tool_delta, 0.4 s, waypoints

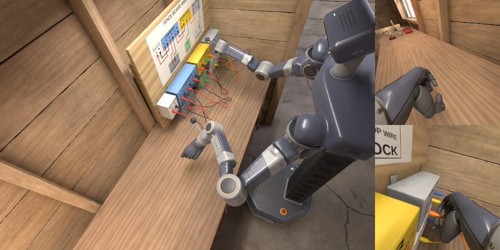R 80 862 1268, -26 87 42, 47 -26 84, 1, tips 18 34 106, 18 57 108, 7 45 63, -10 43 56, -22 41 51. L -151 933 491, -32 90 30, 69 0 72, 10, tips 18 -29 106, 17 -65 108, 7 -43 74, -10 -40 66, -21 -39 59. Base. Camera 1047, -13 81 58, 99 16 0

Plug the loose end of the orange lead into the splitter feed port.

R505499502500500500499t503521487i504481486m500500501r500499501l501499501 L500500501500500500501t500500500i500499500m500500500r500500499l500500499 B500500500
